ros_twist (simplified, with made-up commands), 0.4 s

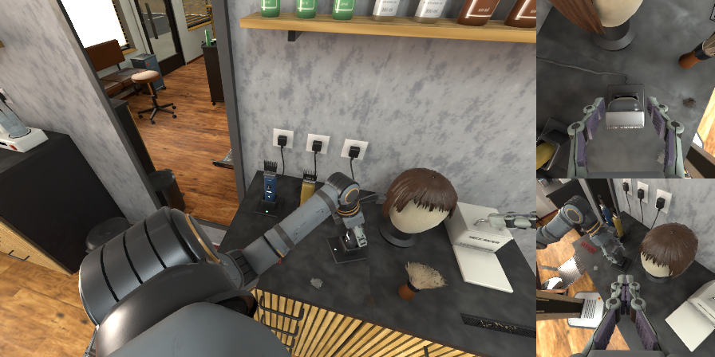R 651 26 334, -15 74 -66, 98 3 -19, 0. L 563 246 108, 38 -18 -91, -43 -90 -1, 69. Camera 104 69 710, 42 60 -68, 82 -58 0

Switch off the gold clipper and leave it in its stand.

right_twist: {linear: {x: 0.000, y: 0.000, z: 0.000}, angular: {x: 0.00, y: 0.00, z: 0.00}}
right_gripper: {position: 0.000}
left_twist: {linear: {x: -0.062, y: 0.060, z: 0.156}, angular: {x: 0.01, y: -0.02, z: 0.29}}
left_gripper: {position: 0.080}
